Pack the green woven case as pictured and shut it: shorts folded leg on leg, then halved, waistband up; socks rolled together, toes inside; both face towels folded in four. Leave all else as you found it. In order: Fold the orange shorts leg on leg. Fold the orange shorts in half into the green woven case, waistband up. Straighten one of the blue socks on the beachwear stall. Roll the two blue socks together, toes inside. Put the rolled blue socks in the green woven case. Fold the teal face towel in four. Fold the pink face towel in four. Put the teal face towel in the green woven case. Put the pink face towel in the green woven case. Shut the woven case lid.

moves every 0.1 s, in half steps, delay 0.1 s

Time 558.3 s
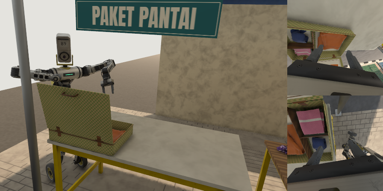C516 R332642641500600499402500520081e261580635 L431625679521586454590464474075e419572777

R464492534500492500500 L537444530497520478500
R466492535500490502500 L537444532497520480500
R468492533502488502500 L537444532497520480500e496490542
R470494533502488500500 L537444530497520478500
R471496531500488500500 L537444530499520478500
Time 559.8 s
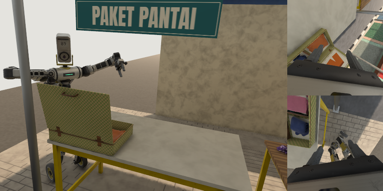C516 R312638665500600500400500490081e244583639 L458582702535565433532424443075e418571804

L502498502500502498500
R498500500
hold
R500500500 B500500499
B500500494
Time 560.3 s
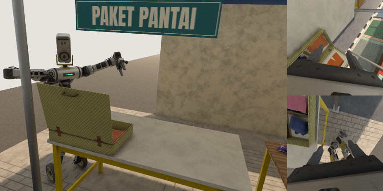C516 R311638666500600500401500489081e244584640 L459581703535564432529423443075e418571804

B501500485
B501500473
L498500496 B501500462
R498500500 B501500452
B502500444
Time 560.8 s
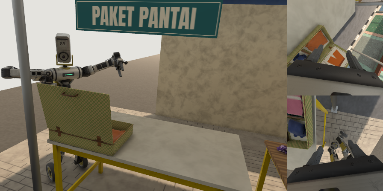C516 R305638665500600500400500497081e236583644 L455581691530564429525423441075e421571795

L500500498 B502500436
B502500430
R498500500 L498500498 B502500425
B503500422
B503500421
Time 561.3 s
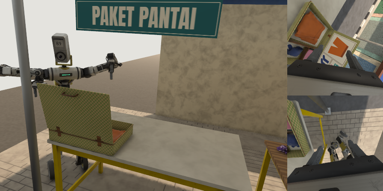C516 R283638667500600500402500521081e211584663 L435581655512564424510423436075e428571765

B503500421
B502499423
B502499427
B502500432
B502500439
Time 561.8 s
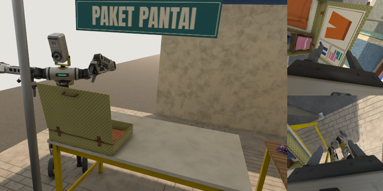C516 R259638675500600500412500548081e190584693 L402581621490564424491423436075e426571727

B502500447
L502498502 B502500456
B501500466
R502500498 B500500477
L502500502 B500500488
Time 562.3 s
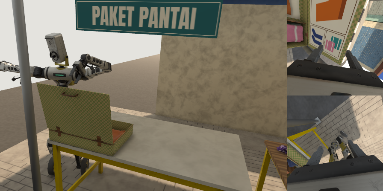C516 R246638684500600500423500564081e181584714 L376581604476564427479423439075e420571704

L504500502
hold
hold
hold
R500500500
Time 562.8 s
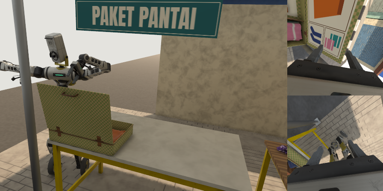C516 R245638685500600500424500565081e180584717 L373581603474564428478423440075e419571702

hold
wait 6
L496504490
L493508478500500500504
L488512463
L484516453
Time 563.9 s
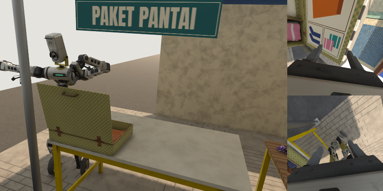C516 R245638685500600500424500565081e180584716 L372582600474564428478423440079e418571700

L482518449500498500500
L482516449500498500504
L484516449
L484516451
L486514455
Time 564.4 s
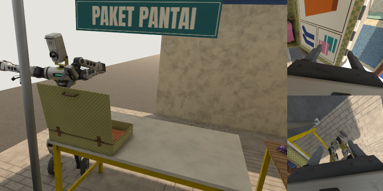C516 R245638685500600500424500565081e180584716 L367586586475565428478424439083e410571690

L488512463498498500500
L491510474
L495508482500500500503
L498502490500500500500
L498500496
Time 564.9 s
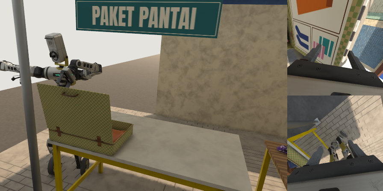C516 R245638685500600500424500565081e180584716 L365589578475564428479424439086e403572684

hold
hold
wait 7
L498506494
L497512488
L495520482
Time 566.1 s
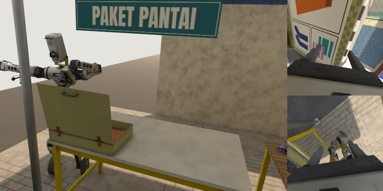C516 R245638685500600500424500565081e180584716 L365590577475564428479423439086e402573683

L493522478
L491522480
L493518482
L495514486
L496510490
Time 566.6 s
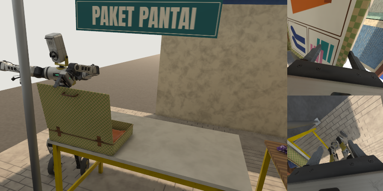C516 R245638685500600500424500565081e180584716 L363595572475564428479423439086e398575679

hold
L500502498
hold
L500500500
L500498502500500500495
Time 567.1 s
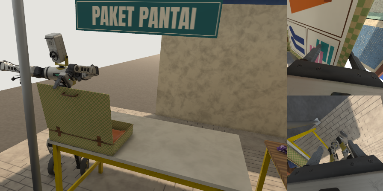C516 R245638685500600500424500565081e180584716 L363596571475564428479423439086e397576678

hold
L502496504500500500492
L502492506
L502494506
L502492506500500500491
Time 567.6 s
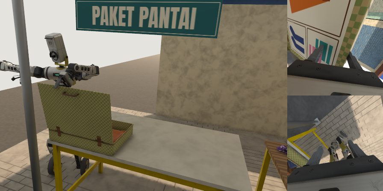C516 R245638685500600500424500565081e180584716 L363595572475564428479423439073e398576679

L502490508
L504492506500500502494
L504490506
L502492506500500500497
L500492506
